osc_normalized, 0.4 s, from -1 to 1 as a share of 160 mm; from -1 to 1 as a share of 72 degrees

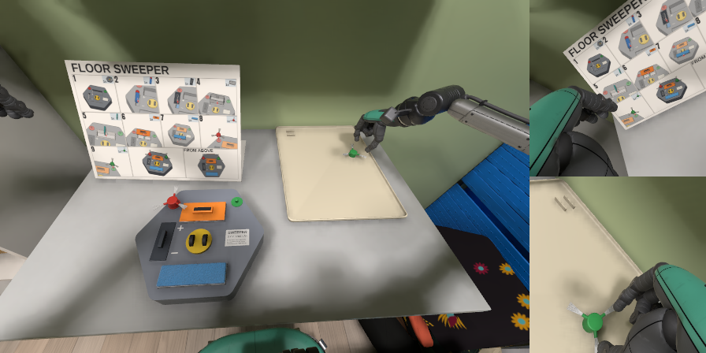R 615 -379 63, 3 0 -100, 97 24 3, 23, tips 15 21 124, 15 73 126, 6 44 74, -10 40 66, -21 39 59. L 420 315 285, 0 0 -100, -100 -1 0, 96, tips 15 12 123, 21 -106 124, 4 -106 125, -13 -107 122, -28 -104 102. Base. Head -7 37. Camera 170 -10 449, 65 -10 -75, -12 -99 2

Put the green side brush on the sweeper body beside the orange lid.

[0.037, 0.039, -0.078, 0.000, 0.000, 0.007, 0.54, 0.000, 0.000, 0.000, 0.000, 0.000, 0.000, 0.000, 0.000, 0.000, 0.000, 0.000, 0.000, 0.000, 0.000, 0.000, 0.000, 0.000, 0.000, 0.000, 0.000, 0.000, -1.00, 0.000, 0.000, 0.000, 0.000, 0.000, 0.000, 0.000, 0.000, 0.000, 0.000, 0.000, 0.000, 0.000, 0.000, 0.000, 0.000, 0.000, 0.000, 0.000, 0.000]
